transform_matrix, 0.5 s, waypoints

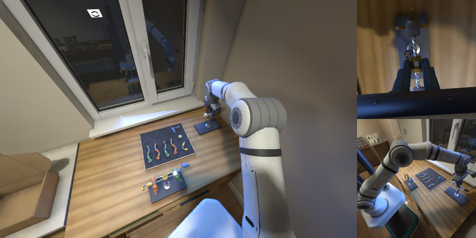R 517 527 982, 24 -3 -97, -27 -96 -4, 17. Base. Head 52 47. Camera -27 212 1547, 42 53 -73, 78 -62 0
matrix: 0.934 -0.269 0.237 0.517 -0.270 -0.962 -0.028 0.527 0.235 -0.038 -0.971 0.982; gripper: 0.017
base: 0.000 0.000 0.000
head: 0.900 0.822

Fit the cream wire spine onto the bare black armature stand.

matrix: 0.935 -0.269 0.229 0.525 -0.265 -0.963 -0.050 0.537 0.234 -0.014 -0.972 0.979; gripper: 0.000
head: 0.899 0.822
